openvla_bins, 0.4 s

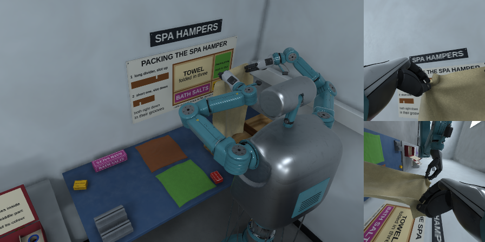R 362 -279 1474, -64 11 76, -73 22 -65, 3, tips 19 40 123, 21 58 125, 4 57 125. L 222 -219 1389, -10 -11 99, 69 71 15, 0, tips 16 -41 122, 21 -56 125, 4 -54 124. Base. Camera 1200, 2 -80 -60

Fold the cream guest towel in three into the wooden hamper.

128 128 128 128 128 128 0 128 128 128 128 128 128 128 128 128 128 128 128 128 128 128 0 128 128 128 128 128 128 128 128 128 106 89 116
